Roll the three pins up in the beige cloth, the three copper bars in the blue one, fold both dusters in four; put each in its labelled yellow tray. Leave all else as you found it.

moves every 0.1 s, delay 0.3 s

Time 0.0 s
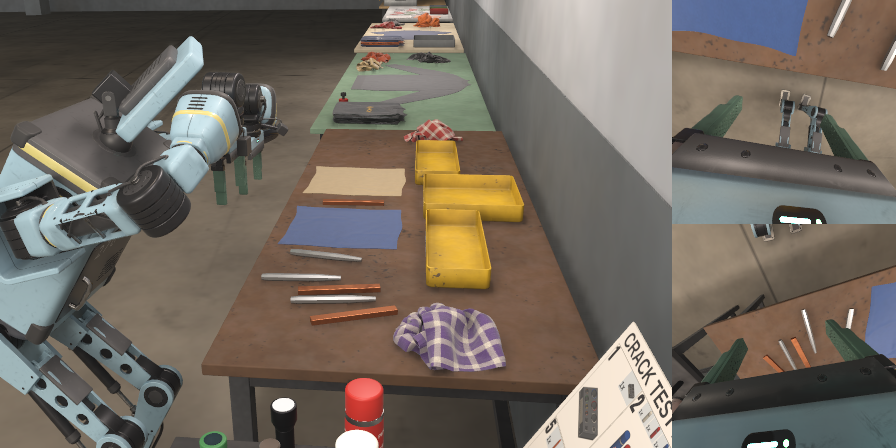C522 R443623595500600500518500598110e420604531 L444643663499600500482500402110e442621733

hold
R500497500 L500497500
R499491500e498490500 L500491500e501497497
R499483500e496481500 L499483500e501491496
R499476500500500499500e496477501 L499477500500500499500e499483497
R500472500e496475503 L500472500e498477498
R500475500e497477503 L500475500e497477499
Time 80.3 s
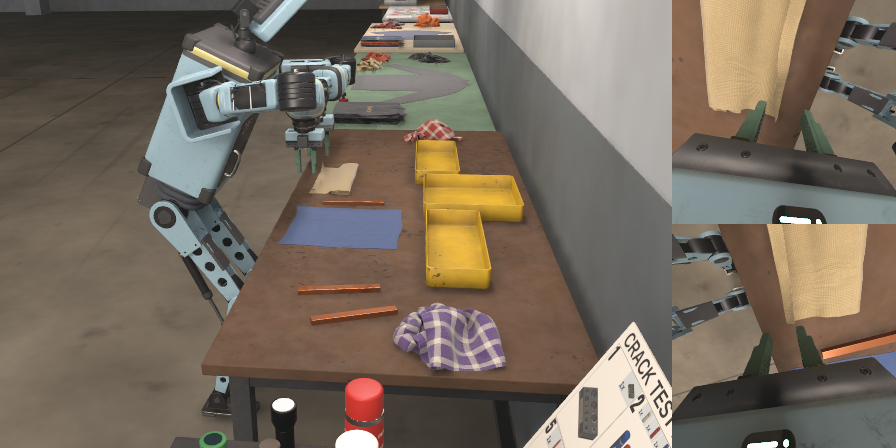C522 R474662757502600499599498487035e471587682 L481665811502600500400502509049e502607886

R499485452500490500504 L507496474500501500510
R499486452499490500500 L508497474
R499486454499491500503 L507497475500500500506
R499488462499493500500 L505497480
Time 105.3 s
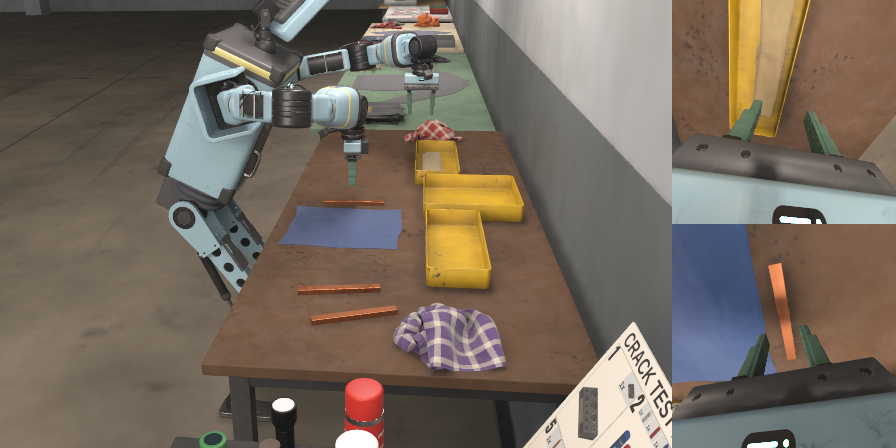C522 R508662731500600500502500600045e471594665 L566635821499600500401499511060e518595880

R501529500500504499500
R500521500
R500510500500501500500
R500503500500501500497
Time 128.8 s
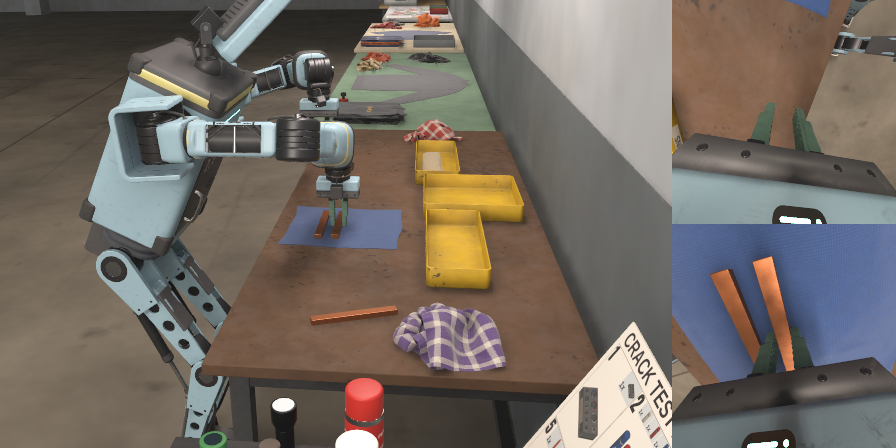C522 R499678687501600500599499488020e477601617 L484642762500600499401500511027e457601834

hold
R500499500500500500500
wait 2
R500500500500500500514
R500500500500500500510
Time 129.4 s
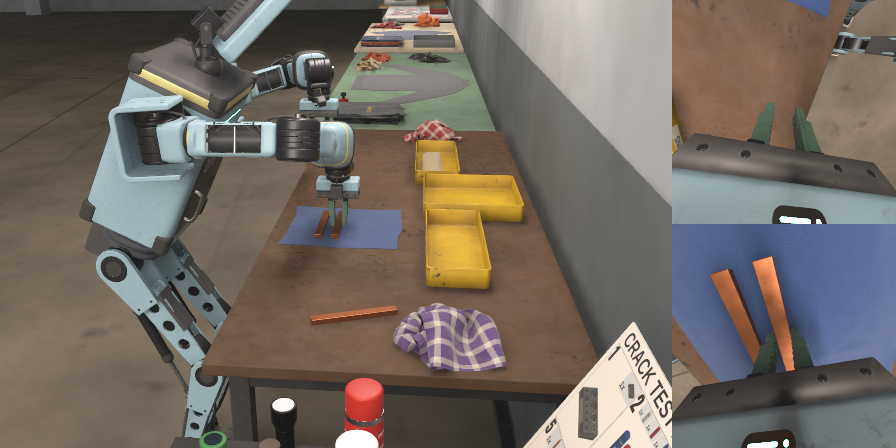C522 R499678687501600500599499488020e477601617 L484642762500600499401500511027e457601834

hold
hold
hold
hold
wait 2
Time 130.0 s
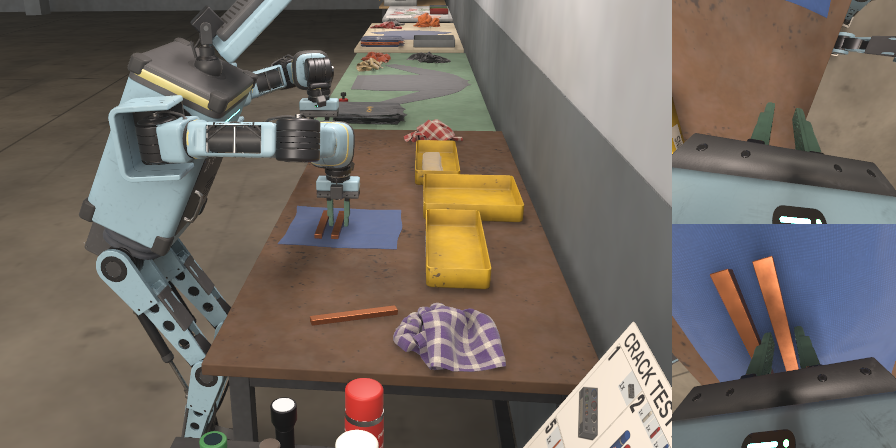C522 R499678687501600500599499488030e477601617 L484642762500600499401500511027e457601834

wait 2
R500489499500501500500
R500477497500503500500
R500467488500506501500
R500466477500508501500
R502477463500511500500
R503491452499514500503
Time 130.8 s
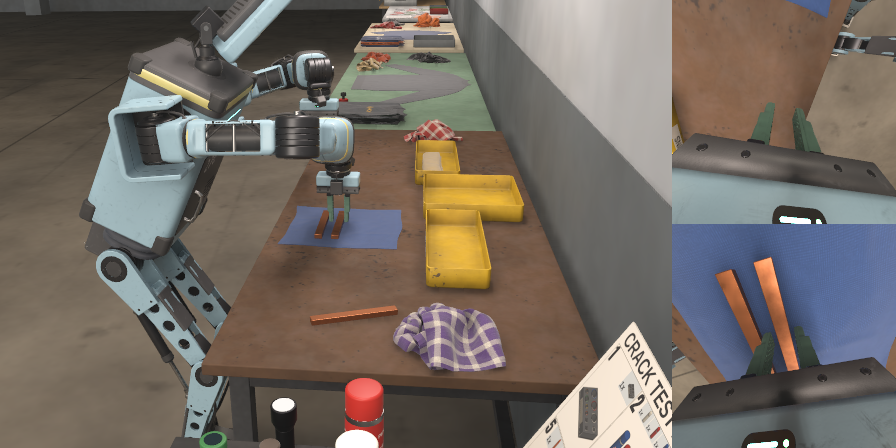C522 R499673687501600500599499486030e477598616 L484642762500600499401500511027e457601834

R503498447499515501500e479496460
R503499447500514501500e476497460
R503500448500514500500e475499463
R502500447499514500500e473501464
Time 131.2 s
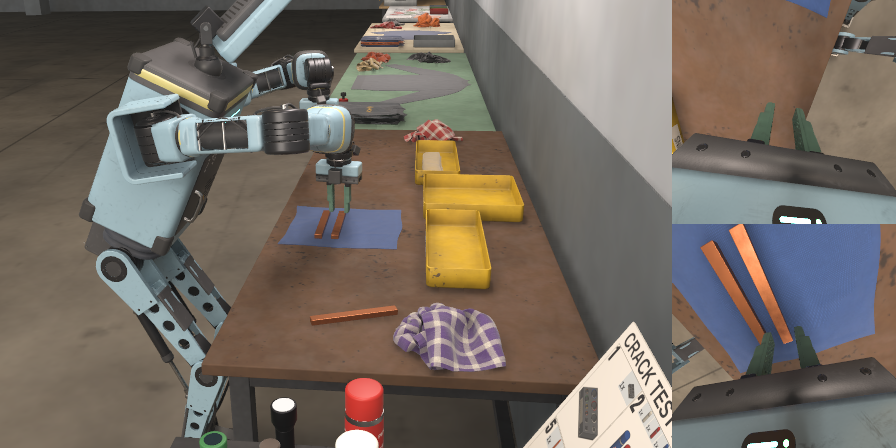C522 R499663672500600500595500470033e471593602 L484642762500600499401500511027e457601834

R503499447499514500500e473501468
R503500448500514500503e473503471
R503499448500514500500e472503473
R503499448500514500500e472503476
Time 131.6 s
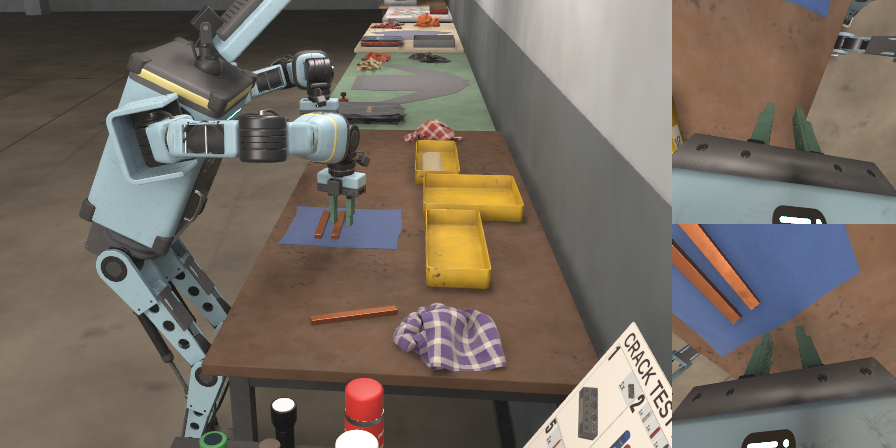C522 R501663649500600500587500451033e460592586 L484642762500600499401500511027e457601834

R504498447500514500500e473502479
R502501447499514501500e475502482
R502501447499514500500
R503499448499514500503
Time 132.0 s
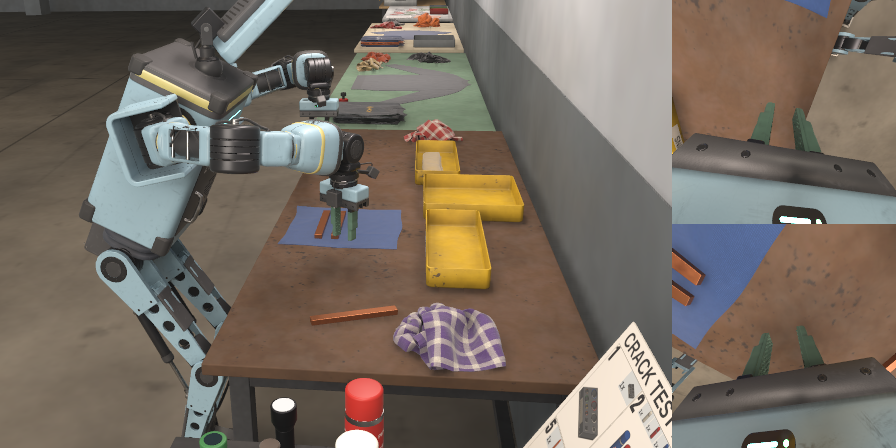C522 R502662627500600500575500433036e448594574 L484642762500600499401500511027e457601834

R503499448500514500500
R503499448500514500500
R503500447499514500500
R503500447499514500500e490501495
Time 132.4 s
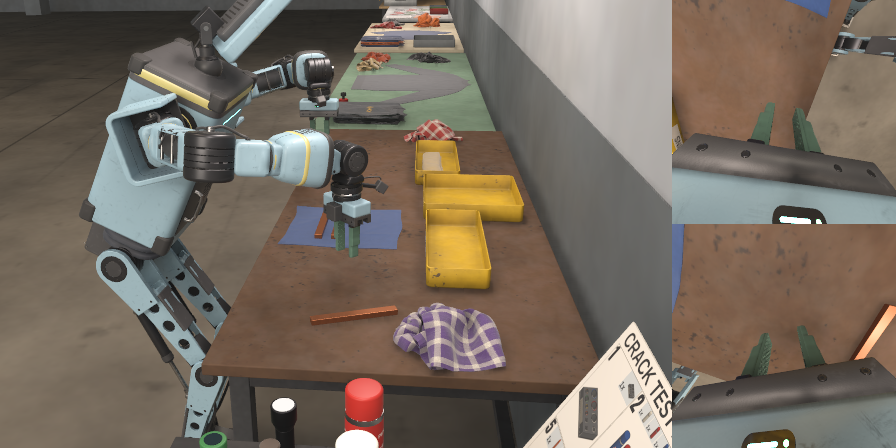C522 R503662604499600500559500419039e437595566 L484642762500600499401500511027e457601834

R503499447499514500500e491501496
R504499449499514499500e496500498
R502500459500511500500
R502499470500508500500
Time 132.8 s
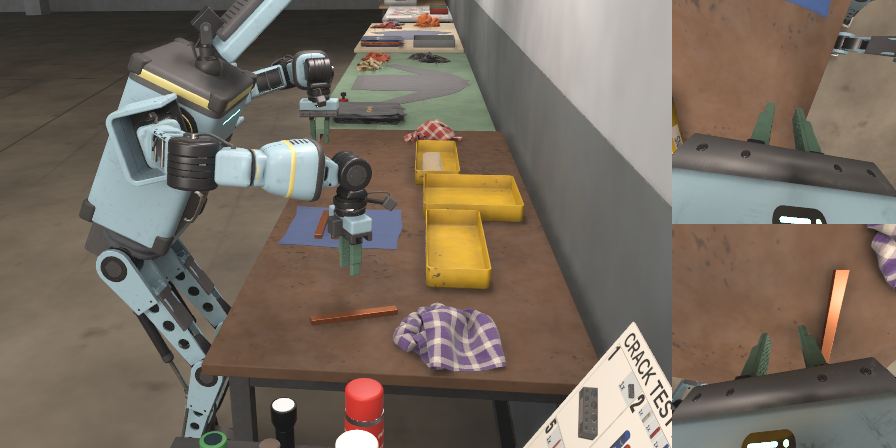C522 R505662581499600500540501409039e431597563 L484642762500600499401500511027e457601834

R501501485
hold
hold
R500500500
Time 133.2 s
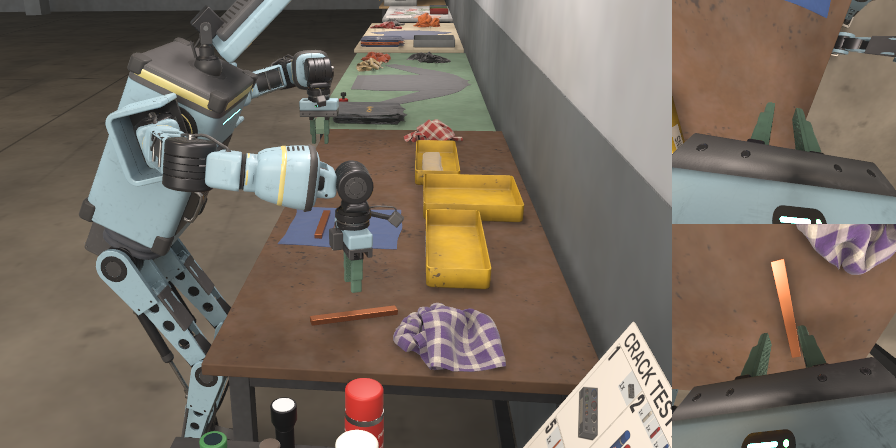C522 R506662563499600501524501403039e430597562 L484642762500600499401500511027e457601834

R500501500
R500507500
R500516501500501500500
R501526501
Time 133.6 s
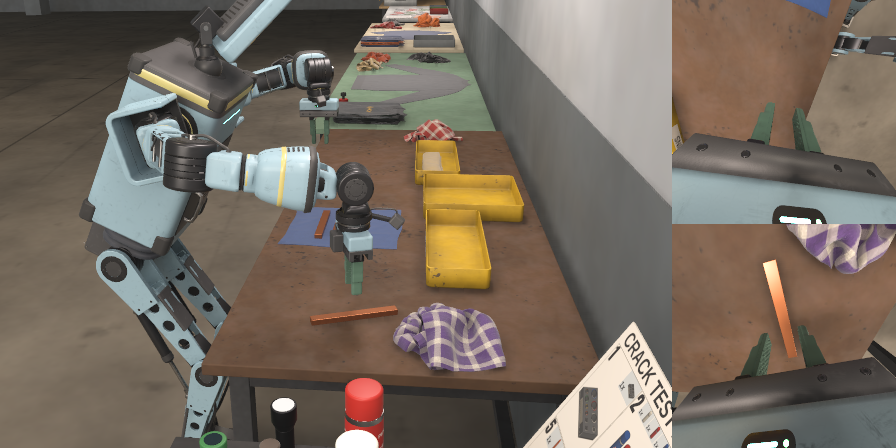C522 R506662562499600500524500403039e430598562 L484642762500600499401500511027e457601834

R501531501499501499500
R501527501
R501520501
R501511500
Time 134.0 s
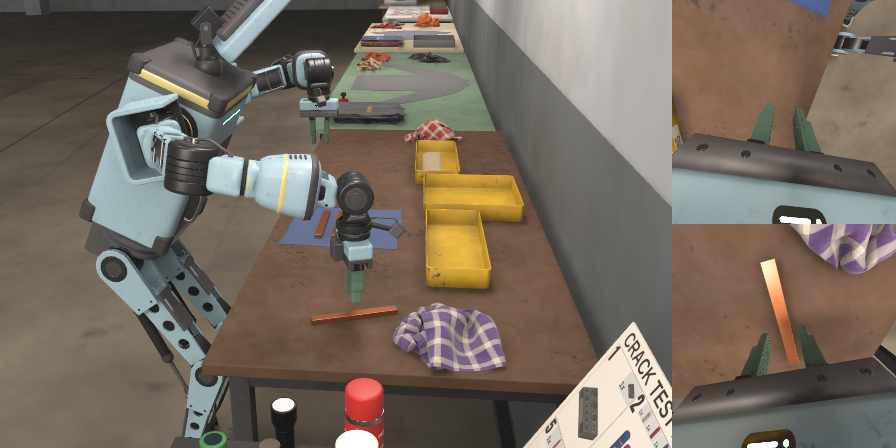C522 R506669562499600500523500403039e431600563 L484642762500600499401500511027e457601834

hold
hold
hold
R500499500500500500461
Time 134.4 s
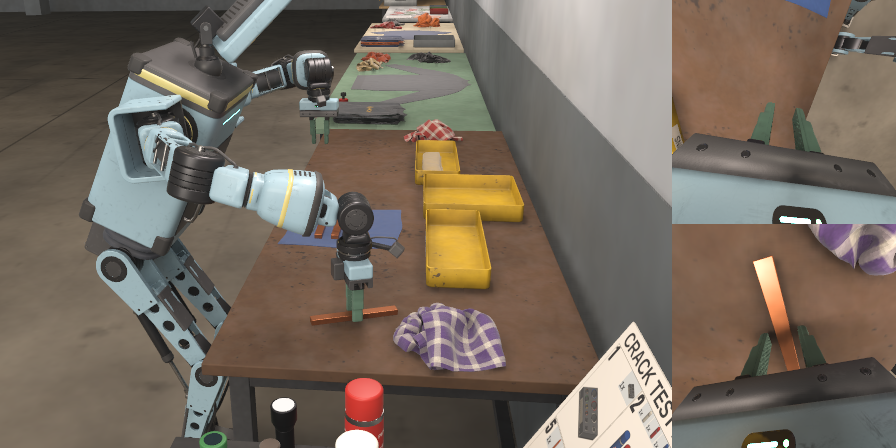C522 R507678562500600499522499403039e432603563 L484642762500600499401500511027e457601834

hold
R500500500
hold
hold
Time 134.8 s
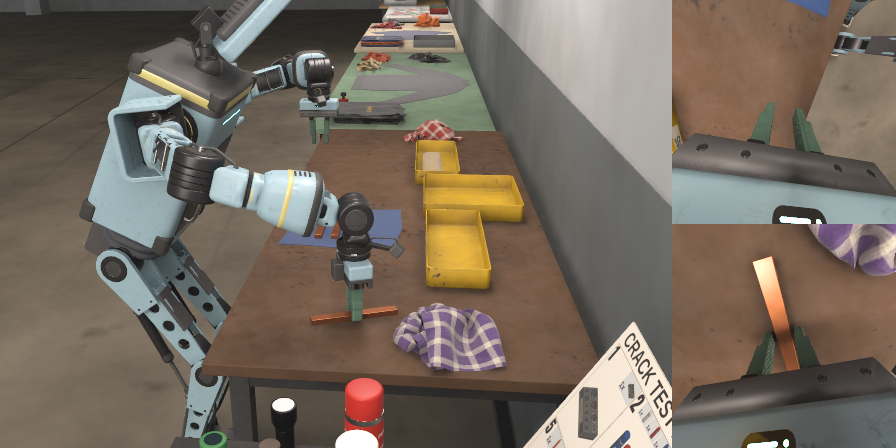C522 R507677562500600499522499403022e432603563 L484642762500600499401500511027e457601834

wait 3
R500491501
R499481503501499500500
R500469507501498500500
R498463514500497500500
R497470526500493500500e496487499
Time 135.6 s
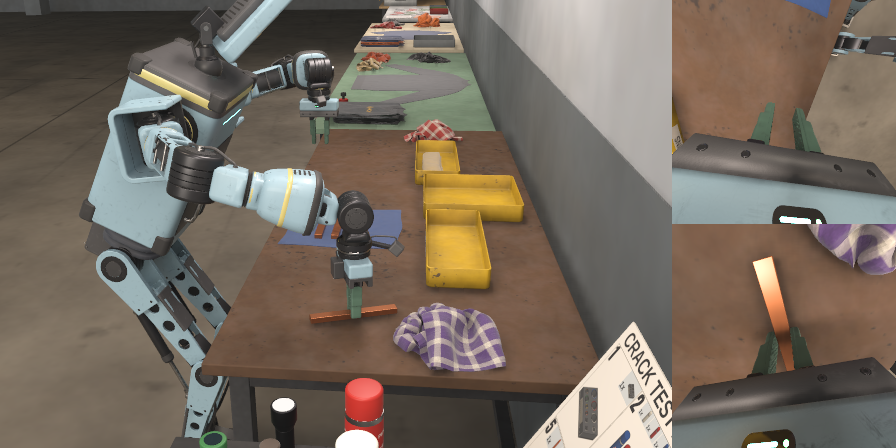C522 R507675562500600499522499403020e432603563 L484642762500600499401500511027e457601834

R496483536500488500500e498490500
R496493542500487500500e501495501
R496497543501488500500e504496502
R496499544501488501500
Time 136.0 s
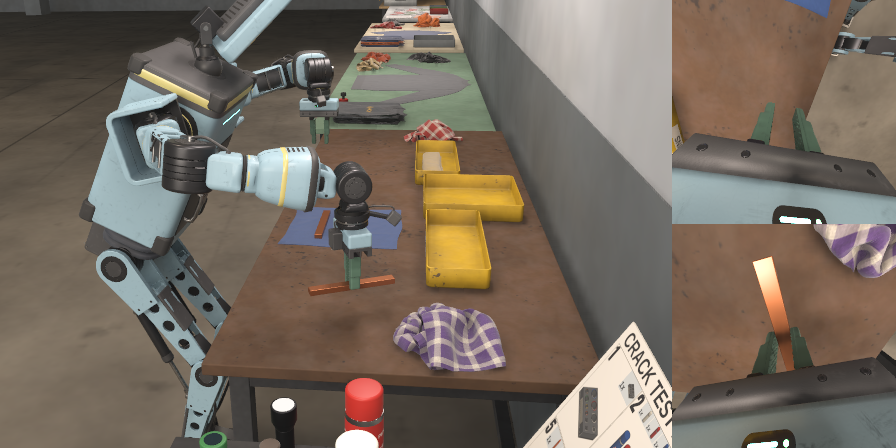C522 R505663571500600500531500405020e429598562 L484642762500600499401500511027e457601834

R495499543500488501500
R495499543500488500500
R495499543501488500500
R495499543501488500500
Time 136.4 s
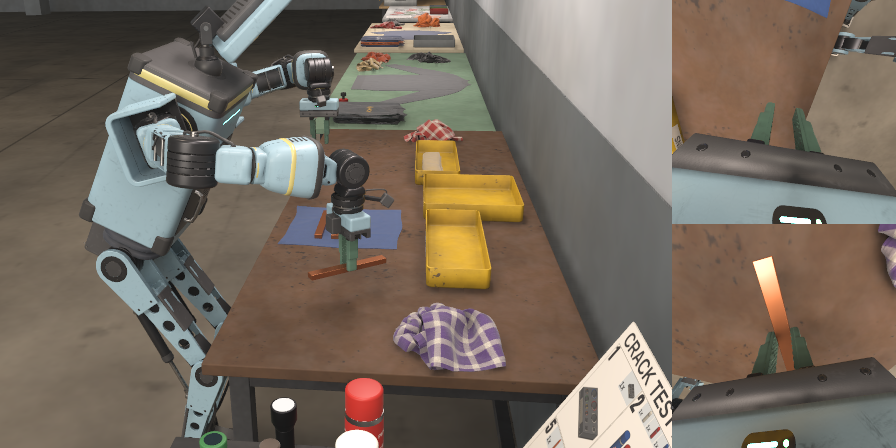C522 R504662589500600500548500412020e431596563 L484642762500600499401500511027e457601834

R496499543500488500500
R496499543500489500500e518494511
R495499543500489500500e519492513
R495498543500488500500
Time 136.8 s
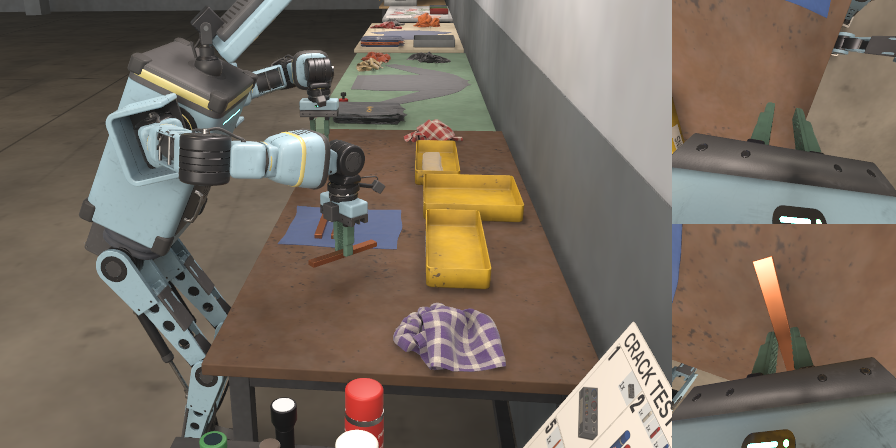C522 R501662608500600500563500422020e436596566 L484642762500600499401500511027e457601834

R495499543501488500500
R495500543501488500500
R496498543500488500500
R496498543500488500500e525495524
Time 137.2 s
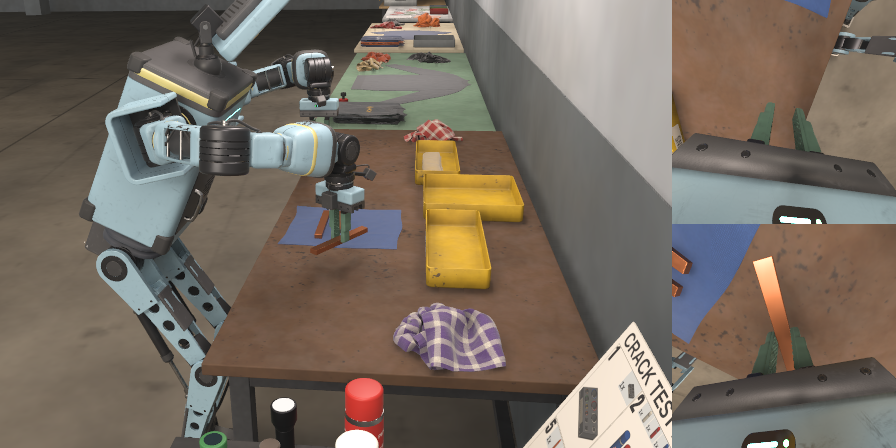C522 R499662627500600500576500435020e445593572 L484642762500600499401500511027e457600834

R496499543500489500500e524495525
R495499542500489500500e523497526
R495498543501488500500e522496528
R495499543501488500500
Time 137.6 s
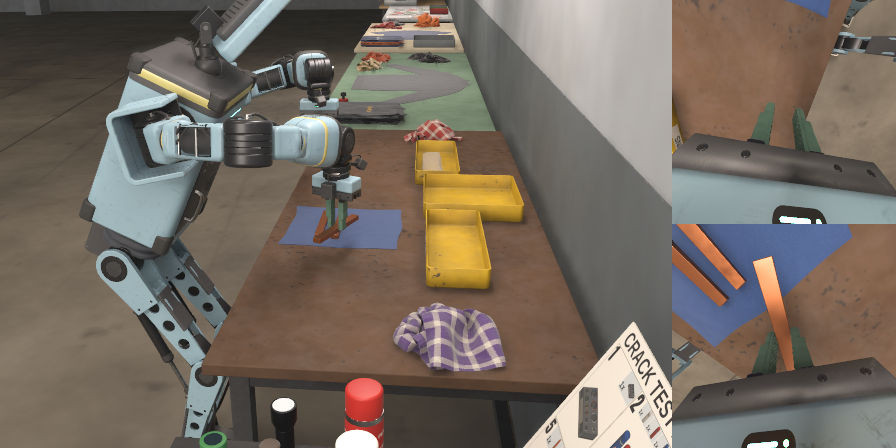C522 R497662645500600500586500449020e455592580 L484642762500600499401500511027e457601834

R496499543500488500500
R495500543500488500500
R495500543500488500500
R496507541500489500500
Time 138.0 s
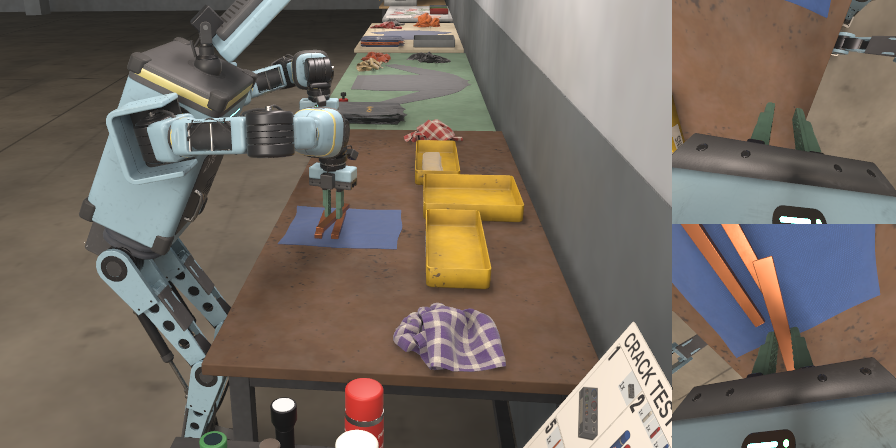C522 R495662664500600500594500465020e465591593 L484642762500600499401500511027e457600834

R497514537500490500500
R499516527501493500500e510507524
R500515517501495500500
R500508507
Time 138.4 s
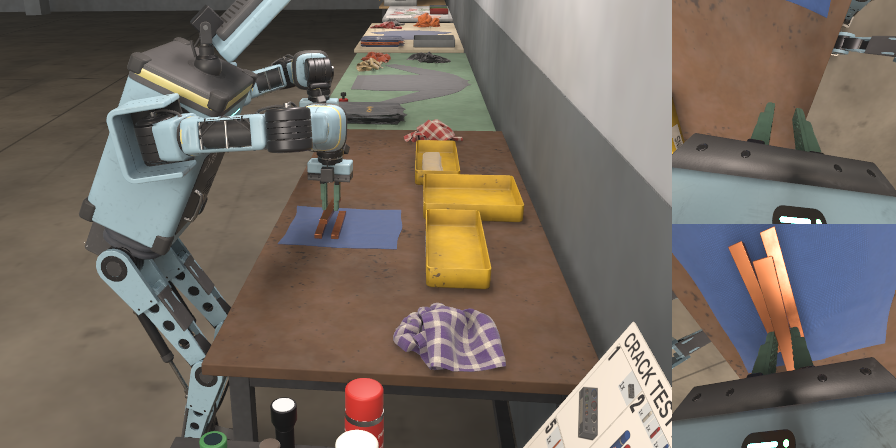C522 R493665682500600500598500482020e473593608 L484642762500600499401500511027e457600834

hold
R500499500
hold
R500500500
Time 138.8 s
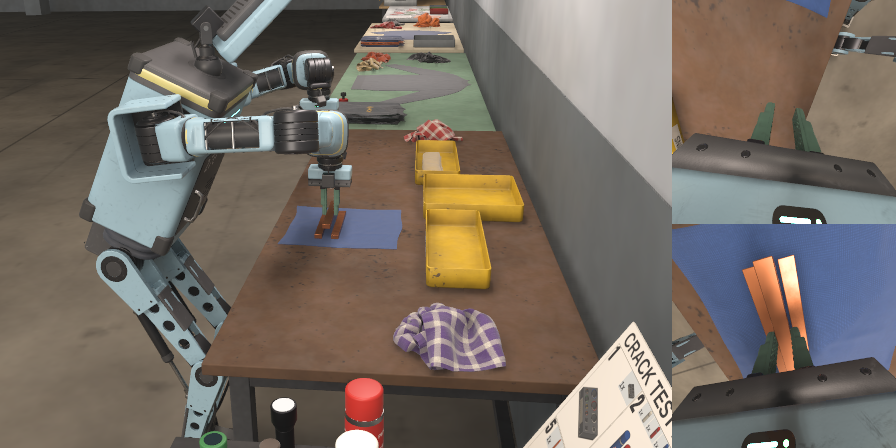C522 R493670688500600500599500488020e476596616 L484642762500600499401500511027e457601834

R500504499
R500509499
R500507499
R500502500499500499500
hold
R500498500
